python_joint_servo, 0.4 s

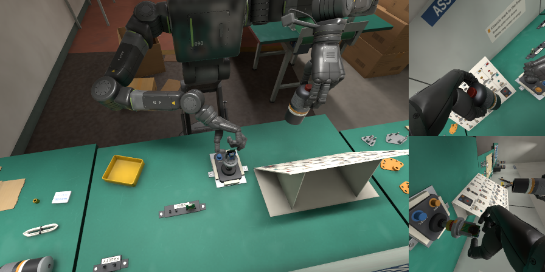R joints 65 33 -76 109 39 -44 -25, 518 5 150, 74 3 -67, -3 100 0, 24, tips 16 20 107, 16 74 108, 6 44 74, -10 40 66, -21 39 59. L joints 114 56 -91 111 81 -76 49, 481 213 344, 0 -1 -100, -99 15 0, 50, tips 15 -13 124, 24 -79 126, 6 -78 125, -10 -43 56, -22 -42 51. Torso joints 314. Base. Camera 854 -130 734, -59 7 -81, 16 99 -2
right.servo_j([1.128, 0.579, -1.327, 1.900, 0.674, -0.775, -0.445])
right.gripper.move(0.024)
right.move_thumb(0.016, 0.020, 0.107)
right.move_index(0.016, 0.074, 0.108)
right.move_middle(0.006, 0.044, 0.074)
right.move_ring(-0.010, 0.040, 0.066)
right.move_little(-0.021, 0.039, 0.059)
left.servo_j([1.996, 0.973, -1.590, 1.940, 1.421, -1.334, 0.856])
left.gripper.move(0.050)
left.move_thumb(0.015, -0.013, 0.124)
left.move_index(0.024, -0.079, 0.126)
left.move_middle(0.006, -0.078, 0.125)
left.move_ring(-0.010, -0.043, 0.056)
left.move_little(-0.022, -0.042, 0.051)
torso.move(0.314)
base.move(0.000, 0.000, 0.000)

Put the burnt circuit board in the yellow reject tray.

right.gripper.move(0.014)
right.move_thumb(0.017, 0.025, 0.107)
right.move_index(0.018, 0.065, 0.108)
right.move_middle(0.006, 0.044, 0.075)
right.move_ring(-0.010, 0.041, 0.067)
right.move_little(-0.021, 0.039, 0.060)
left.servo_j([1.997, 0.972, -1.590, 1.939, 1.422, -1.335, 0.855])
left.gripper.move(0.035)
left.move_thumb(0.018, -0.046, 0.116)
left.move_index(0.022, -0.061, 0.122)
left.move_middle(0.005, -0.062, 0.121)
left.move_ring(-0.011, -0.042, 0.056)
